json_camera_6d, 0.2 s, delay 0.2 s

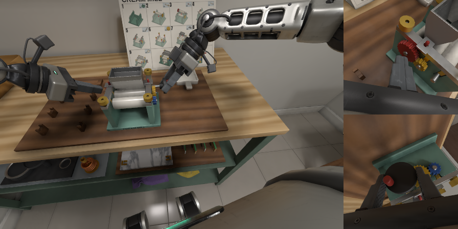R -22 -101 449, -61 69 39, 12 57 -81, 52. L -234 -79 419, 57 2 82, 66 57 -48, 0. Base. Head -19 50. Camera 1167, 0 -64 -77
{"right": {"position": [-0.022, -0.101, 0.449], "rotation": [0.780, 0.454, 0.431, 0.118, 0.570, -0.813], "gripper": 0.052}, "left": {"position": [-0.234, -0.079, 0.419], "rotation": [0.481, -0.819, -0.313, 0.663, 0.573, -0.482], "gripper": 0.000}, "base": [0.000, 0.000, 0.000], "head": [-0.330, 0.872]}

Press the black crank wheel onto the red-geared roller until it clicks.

{"right": {"position": [-0.022, -0.101, 0.448], "rotation": [0.780, 0.451, 0.435, 0.124, 0.569, -0.813], "gripper": 0.062}, "left": {"position": [-0.248, -0.085, 0.394], "rotation": [0.482, -0.819, -0.312, 0.663, 0.573, -0.481], "gripper": 0.000}, "base": [0.000, 0.000, 0.000], "head": [-0.327, 0.872]}
